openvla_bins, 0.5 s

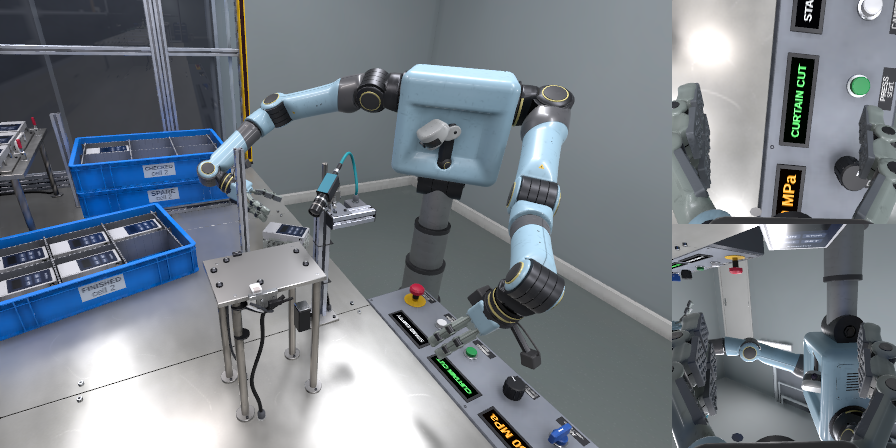R -193 -51 1212, 89 46 3, 21 -46 87, 100. L 247 231 784, -28 58 76, 86 -20 47, 104. Camera 1486, 5 -88 -47

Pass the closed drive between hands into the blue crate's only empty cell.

126 154 141 128 128 128 246 126 154 142 128 128 128 255
